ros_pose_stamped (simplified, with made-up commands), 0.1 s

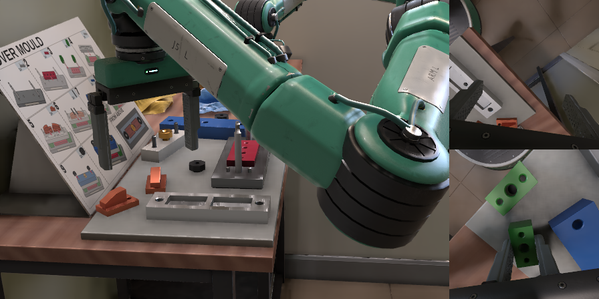R 475 -48 897, -1 1 -100, 30 95 1, 29. L 377 543 1025, 0 0 -100, 56 83 0, 110. Base. Camera -40 1187 1298, 41 -85 -34, -91 -42 -3
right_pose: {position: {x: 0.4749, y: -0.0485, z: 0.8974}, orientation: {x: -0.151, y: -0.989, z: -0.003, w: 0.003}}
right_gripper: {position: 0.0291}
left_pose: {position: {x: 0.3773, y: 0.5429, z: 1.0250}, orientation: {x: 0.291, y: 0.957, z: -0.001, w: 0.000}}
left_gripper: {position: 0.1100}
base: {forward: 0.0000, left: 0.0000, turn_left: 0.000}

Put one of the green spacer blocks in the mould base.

right_pose: {position: {x: 0.4749, y: -0.0481, z: 0.9107}, orientation: {x: -0.151, y: -0.989, z: -0.004, w: 0.003}}
right_gripper: {position: 0.0193}
left_pose: {position: {x: 0.3772, y: 0.5429, z: 1.0250}, orientation: {x: 0.291, y: 0.957, z: -0.001, w: 0.001}}
